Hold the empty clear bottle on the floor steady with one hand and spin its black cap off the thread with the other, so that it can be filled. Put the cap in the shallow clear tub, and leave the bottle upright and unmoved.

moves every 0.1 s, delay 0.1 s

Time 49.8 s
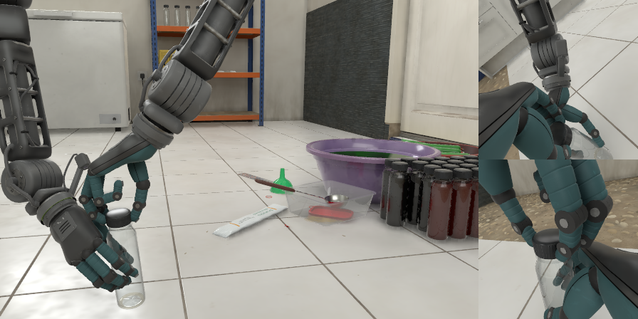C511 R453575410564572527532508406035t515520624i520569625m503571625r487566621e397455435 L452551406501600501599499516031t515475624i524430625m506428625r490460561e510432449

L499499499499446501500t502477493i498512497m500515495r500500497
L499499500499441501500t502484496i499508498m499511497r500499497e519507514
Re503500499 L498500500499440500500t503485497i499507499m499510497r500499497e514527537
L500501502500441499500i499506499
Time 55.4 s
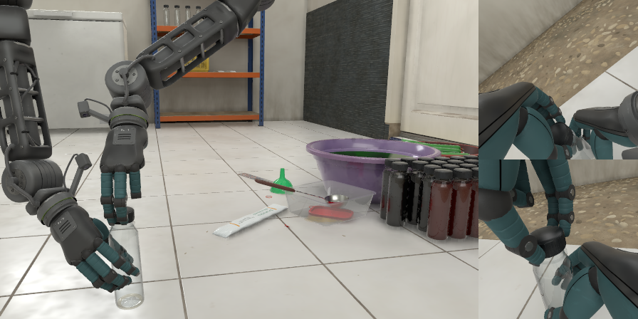C511 R453575410564572527532508406035t514521624i522569625m504572625r487567621e397455436 L452549407500600500485500599031t516476624i523430625m505429625r490457556e510447472

Ri498482494r501494498 L500494500
L500494500t500478493i499511497m501513495
L499494500
L499494500
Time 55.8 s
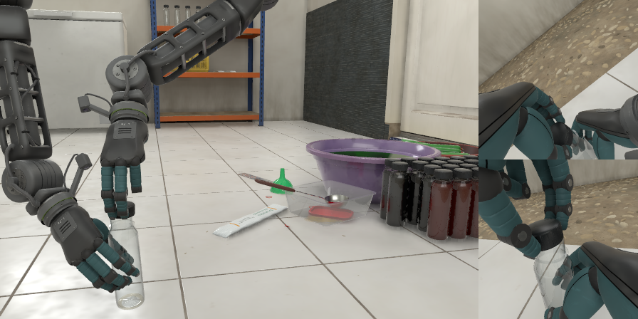C511 R453575410564572527532508406035t514521624i521569625m504572625r487567621e397455435 L452547406500600500486500599031t515476624i524431625m506429625r490457556e512447472

L500495500t501476492m500514495
Lt502475492i498511497
Lt502474492
hold
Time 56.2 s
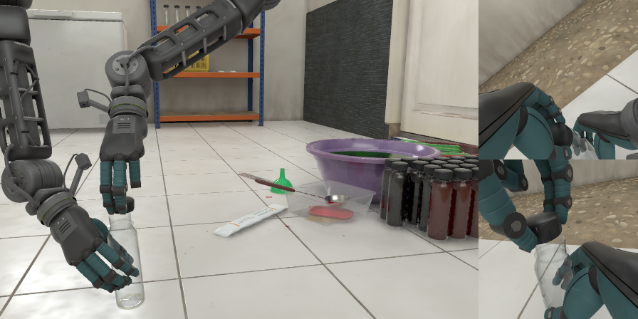C511 R453575410564572527532508406035t514521624i521569625m504572625r487567621e397455435 L452545406500600500486500599031t515476624i524431625m506429625r490457556e513447472

hold
Rt502523494i499489497m500493498r501497499 L506488505500498500500
Rt500502500i500499500m500499500r500499500 L515478513500496500500t502476493
Rt500498500i500502500m500502500r500502500 L529480524500494500500e537496518
Rt499497500i500503500m500504500r500504500 L539491534500492500500e538496524
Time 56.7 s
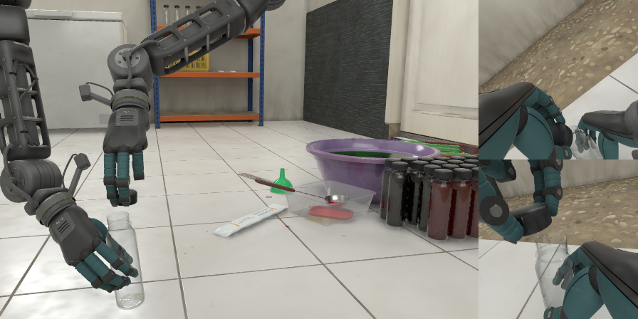C511 R453575409564572527532508406038t515518624i521571625m504573625r487567621e397455435 L455540409500600500482500598031t515476624i524431625m506429625r490457556e522446476

Rt500492499i500509500m500509500r500511500 L544499539500490500500i498510498m500513495e536496530
Rt500480499i500522500m500520500r500520501 L543501540501489500500e533495533
Rt500477500i500524500m500523500r500527500 L542501540501490500500e531493533
R498500499t500485500m500515500 L542501539500490500500e530491533
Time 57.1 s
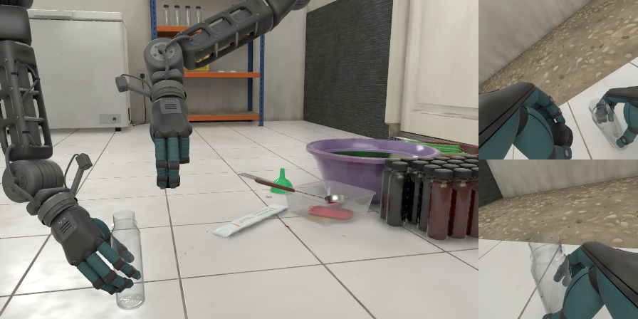C511 R454575410564572528532508406069t515504624i521588626m504588626r487583622e397455435 L473539425500600501469499595031t515476624i524431625m506429625r490457556e536444488

R491496496t500495500 L544502538500490500500t502477494e528489533
R482490494 L544502538500490500500e525488533
R471481492 L543502539500490500500t502478494i499509498m500512496e524486533
R465473490 L540502540501490500500e522485532
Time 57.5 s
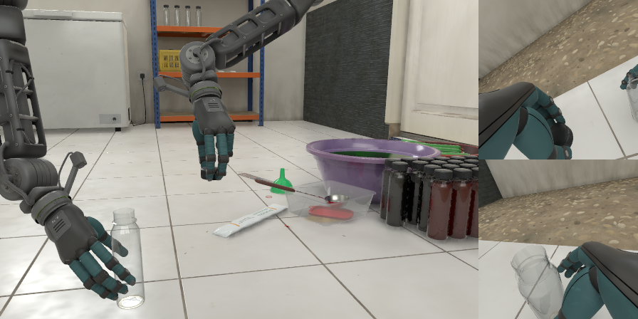C511 R449573408564572528532508406089t515494624i521598625m504598626r487598621e386454441 L491539440500600500456500590031t515476624i524431625m506429625r490457556e546439501

R465466490 L541502539501490500500t502479494e520483531
R471460490 L543502538500490500500i498508498m499511496e519482530
R481455492 L545502538500490500500e517481529
R489453494 L545502539500490500500e515480528
